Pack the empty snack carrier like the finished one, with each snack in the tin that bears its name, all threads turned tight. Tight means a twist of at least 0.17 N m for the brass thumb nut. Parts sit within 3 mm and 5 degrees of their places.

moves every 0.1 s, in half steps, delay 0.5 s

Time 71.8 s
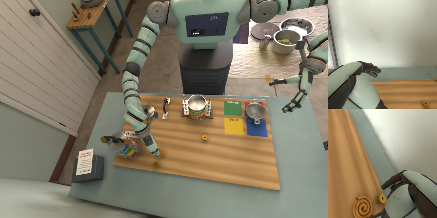C559 R457675296500600500535500406043t513501604i513577606m505537562e431640388 L576633327424565493494504600081t513516600i518405601m504404602e657596408

R498526502
R498532502
R498532502498500500500
R498532502
R498528502
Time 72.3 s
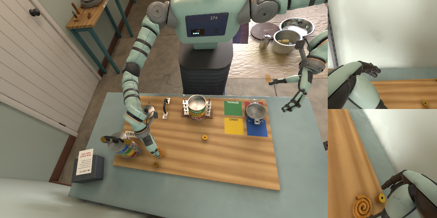C559 R457675296500600500535500406043t513501604i513577606m505537562e430640388 L576633327424565493494504600081t513516600i518405601m504404602e657594408

R500524502
R498520504t500503500i500498500
R498510504500502500500t500508500i500493500
Rt500512500i500489500
Rt500511500i500489500
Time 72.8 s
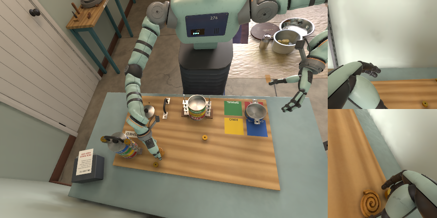C559 R457685296500600500535500406043t513501604i513577606m505537562e432644389 L576633327424565493494504600081t513516600i518405601m504404602e657594408

Rt500501500i500497500
R500498502t500501500i500498500m500500499
Rm500500497
Rt500505500i500497500
Ri500496500m500500497
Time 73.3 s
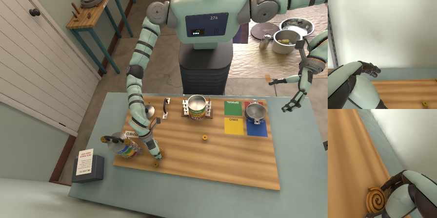C559 R456689296500600500534500406031t513509605i513569606m505537562e433646389 L576633327424565493494504600081t513516600i518405601m504404602e657594408

hold
hold
Rm500500499
hold
hold
